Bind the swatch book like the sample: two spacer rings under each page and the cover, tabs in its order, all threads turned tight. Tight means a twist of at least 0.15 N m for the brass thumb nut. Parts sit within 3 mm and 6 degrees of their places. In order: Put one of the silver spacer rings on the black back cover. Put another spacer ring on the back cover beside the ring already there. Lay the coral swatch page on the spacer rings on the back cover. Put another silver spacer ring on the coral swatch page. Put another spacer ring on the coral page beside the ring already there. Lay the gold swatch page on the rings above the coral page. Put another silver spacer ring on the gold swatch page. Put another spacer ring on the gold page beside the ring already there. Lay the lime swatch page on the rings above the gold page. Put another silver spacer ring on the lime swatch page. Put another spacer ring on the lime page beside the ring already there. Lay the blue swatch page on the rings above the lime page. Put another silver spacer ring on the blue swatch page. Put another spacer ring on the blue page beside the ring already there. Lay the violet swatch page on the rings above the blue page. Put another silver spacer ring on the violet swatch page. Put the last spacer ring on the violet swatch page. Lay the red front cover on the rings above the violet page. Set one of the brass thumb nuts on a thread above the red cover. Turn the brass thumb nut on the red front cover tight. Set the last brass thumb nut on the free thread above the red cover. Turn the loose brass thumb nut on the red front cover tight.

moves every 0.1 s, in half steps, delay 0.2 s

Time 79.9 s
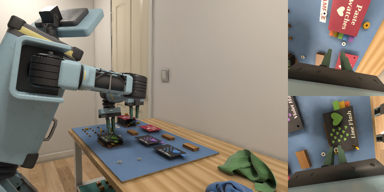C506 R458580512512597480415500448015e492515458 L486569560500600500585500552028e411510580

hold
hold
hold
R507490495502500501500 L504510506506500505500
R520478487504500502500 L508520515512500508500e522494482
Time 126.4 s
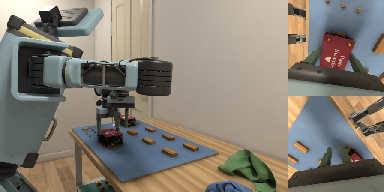C506 R477558460500600500400500498028e508504389 L456575500500600501584500554087e423507569

L500502500500500500513
hold
L500502500
hold
hold
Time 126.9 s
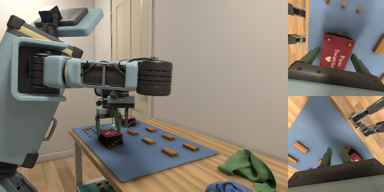C506 R477558460500600500400500498028e508504389 L456575500500600501584500554100e423507569

hold
L499486502500492500500
L495470506500484500500
L483460521500476500500
L471460537500468500500e469474536
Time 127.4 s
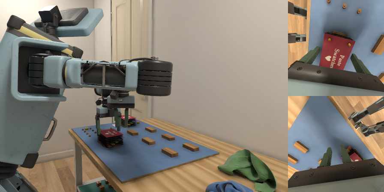C506 R477558460500600500400500498028e508504389 L456572501500600501581500559100e422506570

L459474551500464500500e450480551
L451492558500462500500e439492555
L447504561499462502500e433500554
L447510563499462502460e428504551
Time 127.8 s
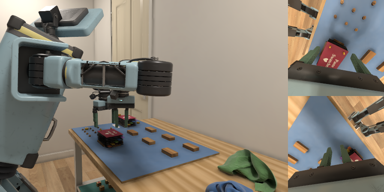C506 R477557460500600500400500498028e508503389 L447566511501600501563499578100e413502579

L449512562500464500460
L449512562500462500460
L447514561500462500460
L447514561500464500468
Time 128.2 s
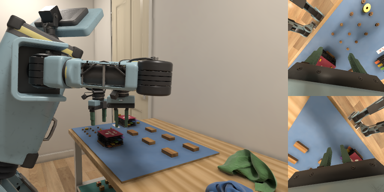C506 R477558460500600500400500498028e508504389 L436569525500600500538500592068e395504590

L447514561501464503500
L449512562501462503500e408498524
L448512564500462500500e403496516
L449514562500462500500e401498511
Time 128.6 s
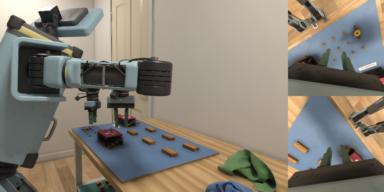C506 R477558460500600500400500498028e508504389 L425572538500600500510500599036e375505596

L452522557502464501500
L458528548502468501500
L473532531500474500500
L488528514500480500500
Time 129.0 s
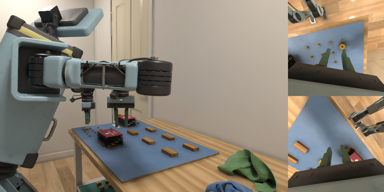C506 R477558460500600500400500498028e508504389 L415576551500600500483500599036e355505598

L496520504500488500500
L499510502500494500500
hold
hold
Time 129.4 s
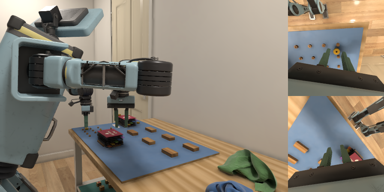C506 R477558460500600500400500498028e508504389 L413581553500600500473500596036e352507597

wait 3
L501508503
L502514505
L503518504
L502516501502500501492
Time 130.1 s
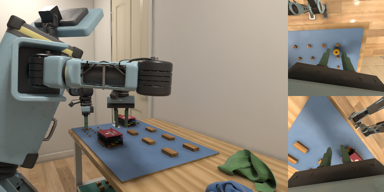C506 R477558460500600500400500498028e508504389 L413582553500600500473500596036e353508597

L498512499
hold
L500502500
L502500501498500499472
